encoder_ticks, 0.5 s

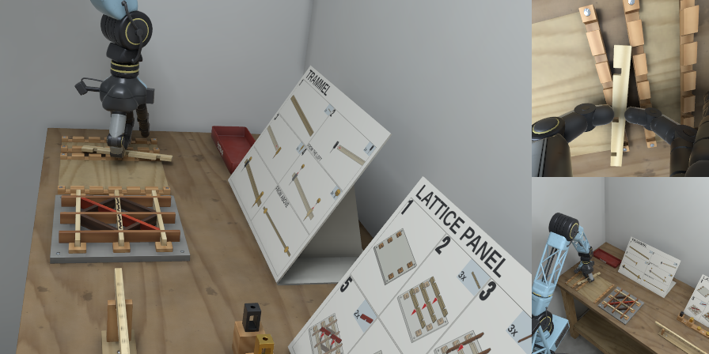R joints 12 33 13 118 -14 30 -47, 626 -4 6, 0 1 -100, 53 85 1, 13, tips 0 -21 157, 30 119 162, 0 16 159, -30 119 162. Torso joints 490. Camera 115 -1386 569, 51 78 -38, 86 -50 11
2183,2427,2201,3396,1892,2385,1516,13,0,-21,157,30,119,162,0,16,159,-30,119,162,490

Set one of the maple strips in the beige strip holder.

2187,2418,2206,3395,1896,2394,1514,0,0,-16,155,30,109,169,0,8,157,-30,110,168,490
